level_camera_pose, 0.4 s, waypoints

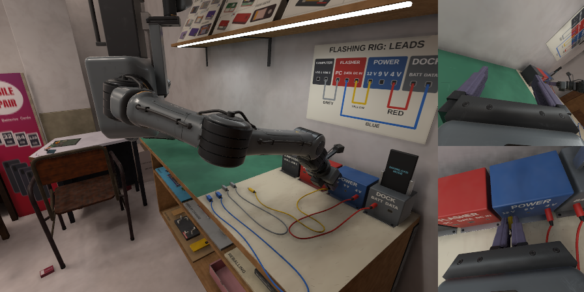R 394 426 690, 57 73 37, 54 1 -84, 10. L 66 375 1145, 99 7 -11, -6 -48 -88, 94. Base. Camera 478, -1 36 93, 100 3 0
R598606422557573537554501416010 L516594536599507489494452412094 B500500500

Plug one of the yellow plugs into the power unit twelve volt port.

R602605425559572537553501415000 L517593537599507489494453412094
